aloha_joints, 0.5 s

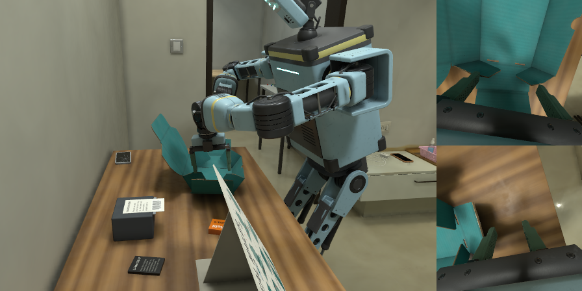R joints 82 72 -89 138 55 -79 87, 331 -297 870, 17 -4 -98, -28 -96 -1, 50. L joints 97 22 -93 95 84 -87 -37, 441 74 883, -13 4 -99, -93 35 13, 110. Torso joints 462. Base. Camera 718 1097 1333, -26 -91 -33, -96 27 2
[1.700, 0.386, -1.631, 1.660, 1.473, -1.527, -0.644, 1.00, 1.439, 1.251, -1.559, 2.416, 0.966, -1.379, 1.519, 0.45, 0.462, 0.000, 0.000, 0.000]

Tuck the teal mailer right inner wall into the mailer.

[1.690, 0.445, -1.679, 1.811, 1.319, -1.423, -0.556, 1.00, 1.439, 1.250, -1.559, 2.415, 0.967, -1.379, 1.519, 0.45, 0.462, 0.000, 0.000, 0.000]
